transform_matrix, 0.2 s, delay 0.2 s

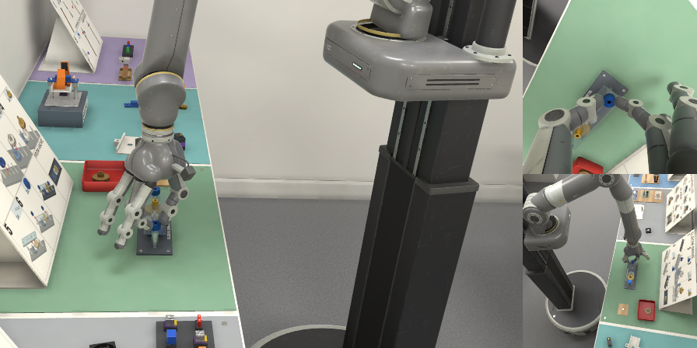R 509 -3 833, 0 0 -100, 91 41 0, 16, tips 0 -22 175, 30 98 175, 0 17 177, -30 98 175. Camera 750 1143 1502, -33 -84 -43, -94 33 10
matrix: -0.411 0.912 -0.003 0.509 0.912 0.411 0.001 -0.003 0.002 -0.002 -1.000 0.833; gripper: 0.016; thumb: 0.000 -0.022 0.175; index: 0.030 0.098 0.175; middle: 0.000 0.017 0.177; ring: -0.030 0.098 0.175

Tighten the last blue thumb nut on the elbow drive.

matrix: 0.433 0.901 0.005 0.509 0.901 -0.433 -0.002 -0.005 0.000 0.005 -1.000 0.833; gripper: 0.001; thumb: 0.000 -0.012 0.172; index: 0.030 0.096 0.176; middle: 0.000 0.003 0.172; ring: -0.030 0.096 0.176
